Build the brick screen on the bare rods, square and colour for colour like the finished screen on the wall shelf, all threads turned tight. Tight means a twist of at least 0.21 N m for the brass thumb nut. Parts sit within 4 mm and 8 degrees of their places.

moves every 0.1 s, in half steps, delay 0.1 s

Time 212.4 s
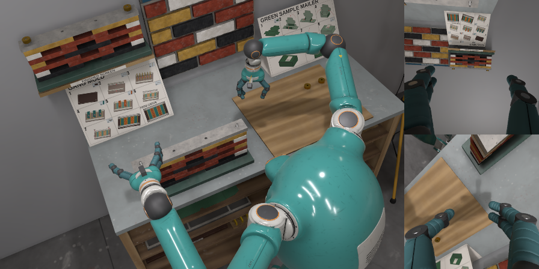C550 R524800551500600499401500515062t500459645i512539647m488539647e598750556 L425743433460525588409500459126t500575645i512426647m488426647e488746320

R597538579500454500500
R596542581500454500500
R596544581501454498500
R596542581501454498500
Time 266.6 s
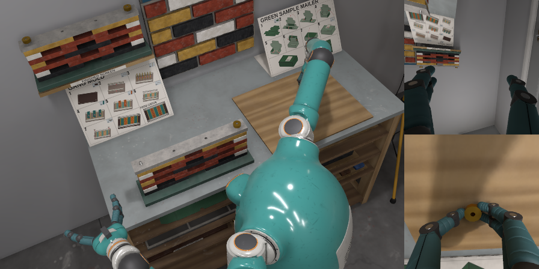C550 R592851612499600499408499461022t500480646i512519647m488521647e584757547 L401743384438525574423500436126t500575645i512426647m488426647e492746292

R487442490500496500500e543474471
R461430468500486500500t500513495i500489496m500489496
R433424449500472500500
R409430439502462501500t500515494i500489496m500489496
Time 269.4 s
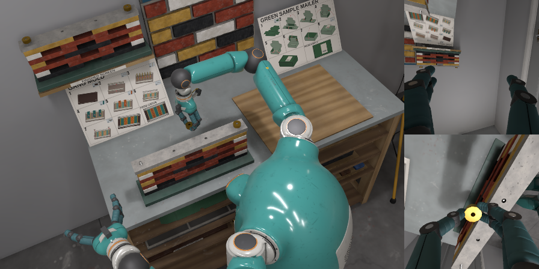C550 R454799511502600499580498441020t500482645i512517646m488520646e519752545 L401743384437525574424500436126t500575645i512426647m488426647e492746292

R391504420500454500500
R392500423500456500500
R400498429501458503500e413498408
R424500443501468503500e438496421
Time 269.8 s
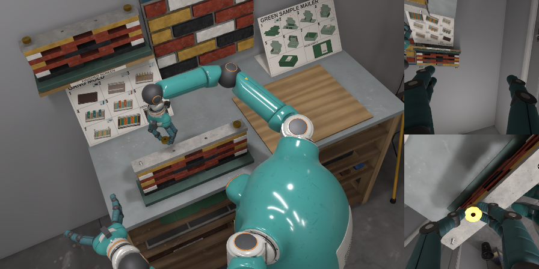C550 R431799494502600499596497471020t500482644i512517646m488520646e495753528 L401743384437525574424500436126t500575645i512426647m488426647e492746292

R449498463501478503500e459498443
R474498484
R493502497
R499500502499500502500
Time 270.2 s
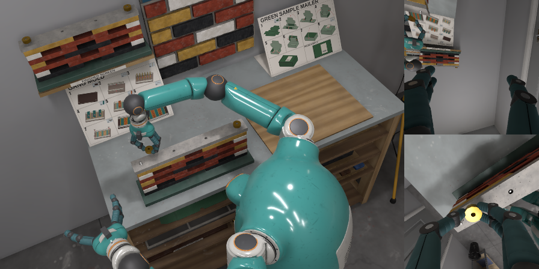C550 R419799485502600499599498488020t500482644i512517646m488520646e485753515 L401743384438525574424500436126t500575645i512426647m488426647e492746292

hold
hold
R487500486
R471500470
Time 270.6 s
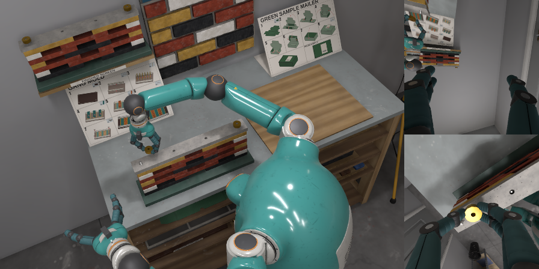C550 R419799485501600499599499488020t500482644i512517646m488520646e486753515 L401743384438525574423500436126t500575645i512426647m488426647e492746292

R465500461
R466502462t500531484i500474488m500472488
R476504474
R488508488
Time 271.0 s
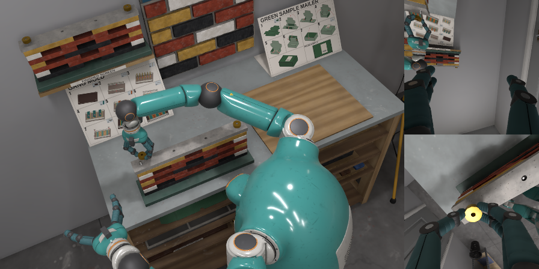C550 R412799478501600498599498488020t500482644i512517646m488520646e480754505 L401743384438525574424500436126t500575645i512426647m488426647e492746292

hold
hold
R500500500
hold
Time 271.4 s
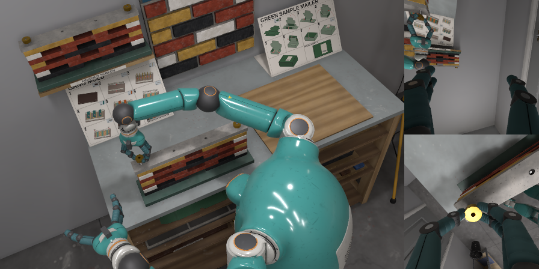C550 R410801477501600499599499488020t500482645i512517646m488520646e479754502 L401743384438525574423500436126t500575645i512426647m488426647e492746292

hold
R498504499
R499508497
R501510498
R500510500
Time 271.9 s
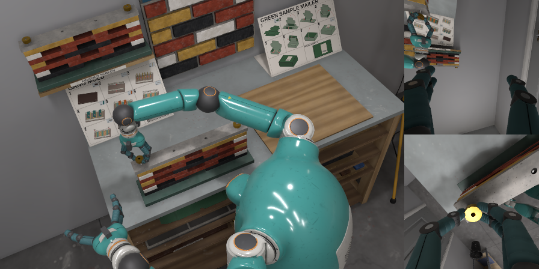C550 R410802476501600499599499488020t500482645i512517646m488520646e479755502 L401743384438525574423500436126t500575645i512426647m488426647e492746292

R500510500
R500510500
R500510500
R500508500
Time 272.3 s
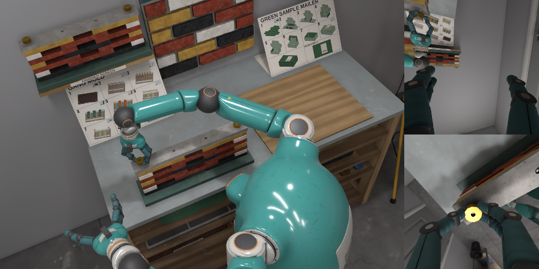C550 R410804476501600499599499488020t500482645i512517646m488520646e479756503 L401743384438525574423500436126t500575645i512426647m488426647e492746292

R500506500
hold
hold
R499506502500546500500e502496501
R501506503500594500500
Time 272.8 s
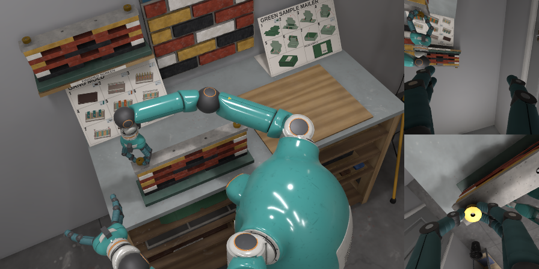C550 R410804476501600498599498485020t500482645i512517646m488520646e479756503 L401743384438525574423500436126t500575645i512426647m488426647e492746292

R502506501500614500500
R502506501500616500500e502496505
R502506501500618500500
R502506501500618500500
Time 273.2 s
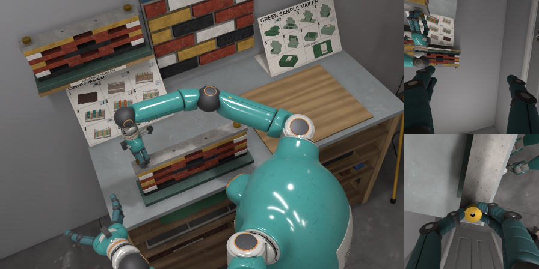C550 R411804476502600498556498417020t500482645i512517646m488520646e479755503 L401743384438525574423500436126t500575645i512426647m488426647e492746292

R502506501500616500500e505494504
R503506499500616500500
R501506498500618500500
R501506498500618500500e500494500
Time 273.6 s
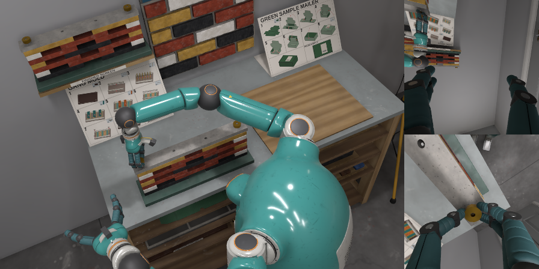C550 R412804476501600498474499403020t500482645i512517646m488520646e480754504 L401743384438525574423500436126t500575645i512426647m488426647e492746292

R501506498500616500500
R498506499500616500500
R498506499498618499500e500492496
R498506499498618499500
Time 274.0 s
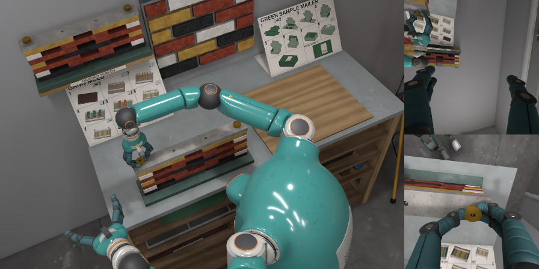C550 R412805475501600498410500456020t500482645i512517646m488520646e480753504 L401743384438525574423500436126t500575645i512426647m488426647e492746292

R498506499501618498500
R497506501501616498500
R497506501500616500500e501492494
R497506501498618499500
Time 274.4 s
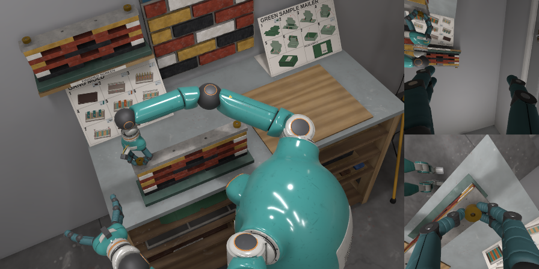C550 R411805475501600499408502538020t500482645i512517646m488520646e480751502 L401743384438525574423500436126t500575645i512426647m488426647e492746292

R497506503498618499500
R497506503498616499500e500492496
R497506503500618500500
R498504504500618500500
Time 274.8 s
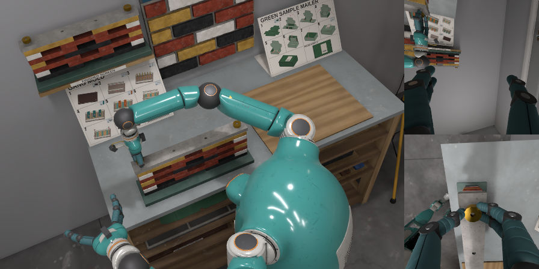C550 R411805475501600498469502595020t500482645i512517646m488520646e480749501 L401743384438525574423500436126t500575645i512426647m488426647e492746292

R498504506498616499500
R498506506498618499500e502490496
R498504506500618500500
R500504504500610500500
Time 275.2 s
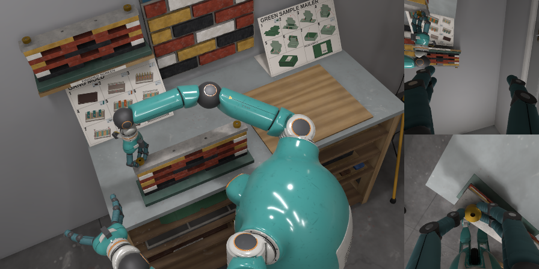C550 R410805475502600499551500586020t500482645i512517646m488520646e480747500 L401743384438525574423500436126t500575645i512426647m488426647e492746292

R498504504500570500500
hold
R499504502500506500500
hold
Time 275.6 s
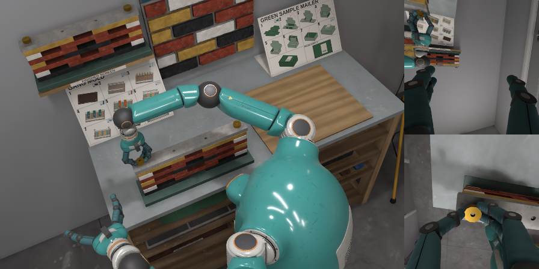C550 R410805476502600499581499558020t500482645i512517646m488520646e480746499 L401743384438525574423500436126t500575645i512426647m488426647e492746292

hold
R500500500
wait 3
R499502502t500528486i500478491m500476490
R499506502499496502500t500512496i500491497m500490497
R501504503499482502500t500499500i500501500m500501500
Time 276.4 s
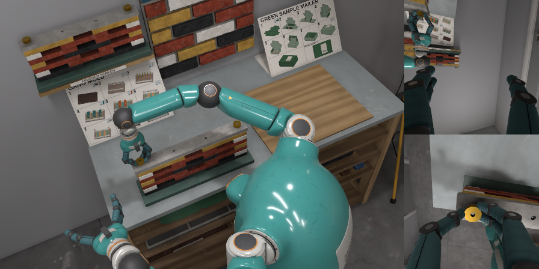C550 R410805476502600499582499558020t500482645i512517646m488520646e480746499 L401743384438525574423500436126t500575645i512426647m488426647e492746292

R501504503500464500500t500498500i500502500m500502500
R502504501501430498500t500498500i500503500m500503500
R503504499501398498500t500498499i500504500m500504500
R504502500500382500500t500496499i500506500m500505500e499506506
